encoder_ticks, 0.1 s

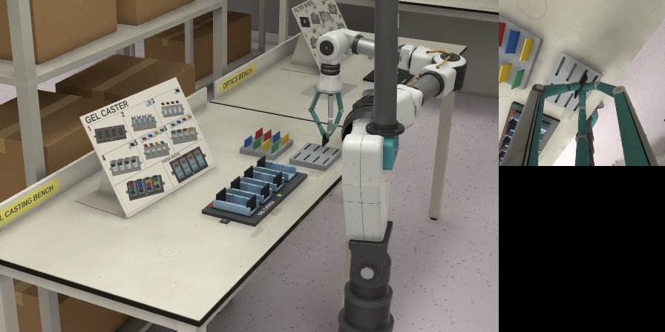R joints 84 120 -74 104 -84 95 -3, 230 -615 977, 0 0 -100, -98 20 0, 0, tips 0 -9 198, 4 3 198, -3 3 199. Torso joints 311. Base. Camera -172 1802 1953, 24 -88 -41, -96 -27 1
3000,3411,1201,3233,1093,3131,2013,0,0,-9,198,4,3,198,-3,3,199,311,0,0,2048

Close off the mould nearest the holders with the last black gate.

3005,3392,1245,3279,1115,3170,2077,40,0,17,187,-27,-16,180,27,-16,180,311,0,0,2048
